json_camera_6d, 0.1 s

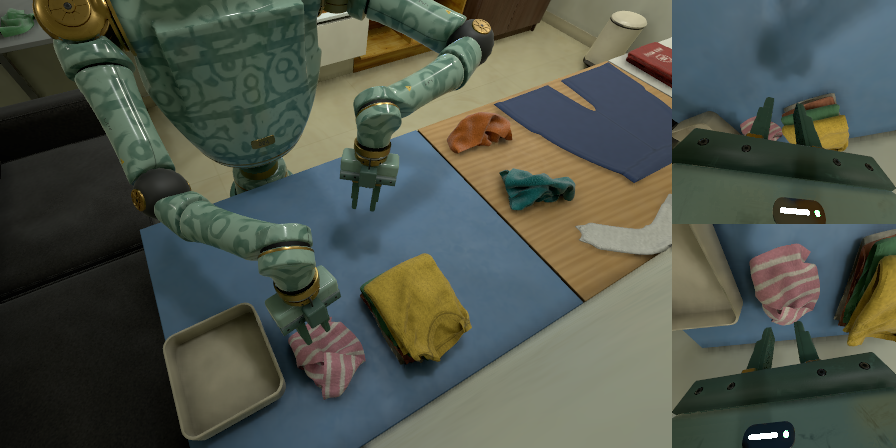R -36 192 595, 16 74 65, 81 -48 35, 29. L 62 -45 724, -5 72 70, 99 14 -7, 29. Base. Camera 746, 2 -56 -83
{"right": {"position": [-0.036, 0.192, 0.595], "rotation": [-0.571, -0.470, 0.673, 0.805, -0.480, 0.348], "gripper": 0.029}, "left": {"position": [0.062, -0.045, 0.724], "rotation": [0.150, -0.684, 0.714, 0.987, 0.143, -0.071], "gripper": 0.029}, "base": [0.000, 0.000, 0.000]}

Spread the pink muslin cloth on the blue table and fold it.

{"right": {"position": [-0.035, 0.192, 0.597], "rotation": [-0.597, -0.450, 0.664, 0.788, -0.482, 0.382], "gripper": 0.029}, "left": {"position": [0.062, -0.045, 0.724], "rotation": [0.150, -0.684, 0.714, 0.987, 0.143, -0.071], "gripper": 0.029}, "base": [0.000, 0.000, 0.000]}
